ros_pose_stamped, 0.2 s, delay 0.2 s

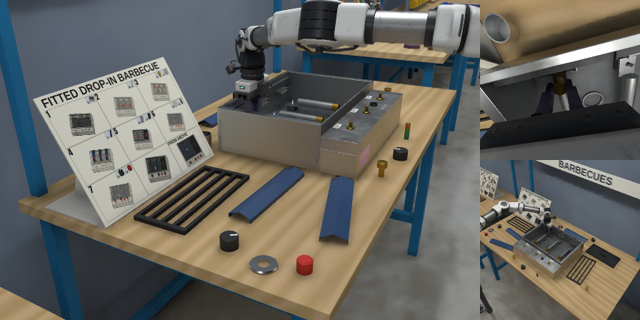R 876 -160 80, 0 0 -100, -2 -100 0, 23. Base. Camera 251 972 543, 46 -78 -42, -86 -50 -2
pose: {position: {x: 0.8761, y: -0.1595, z: 0.0797}, orientation: {x: -1.000, y: 0.009, z: 0.001, w: 0.000}}
gripper: {position: 0.0235}
base: {forward: 0.0000, left: 0.0000, turn_left: 0.000}

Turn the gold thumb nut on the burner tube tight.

pose: {position: {x: 0.8762, y: -0.1592, z: 0.0796}, orientation: {x: -0.894, y: 0.448, z: 0.002, w: 0.001}}
gripper: {position: 0.0000}
